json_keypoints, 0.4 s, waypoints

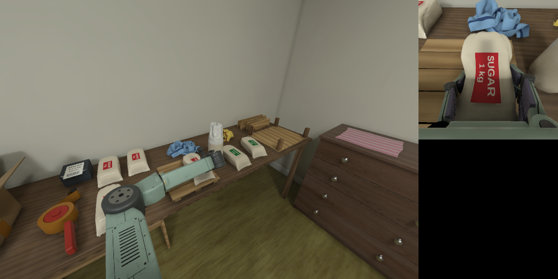R 891 -213 55, 75 15 -64, 20 -98 0, 74. Base. Camera 241 -34 596, 81 -32 -48, -37 -93 0
{"arm": {"points": [800.2, -231.4, 131.8, 881.4, -166.8, 55.2, 900.2, -259.4, 55.3]}, "base": [0.0, 0.0, 0.000]}

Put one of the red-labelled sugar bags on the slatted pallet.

{"arm": {"points": [800.1, -232.0, 131.6, 878.3, -153.1, 55.2, 903.3, -273.1, 55.2]}}
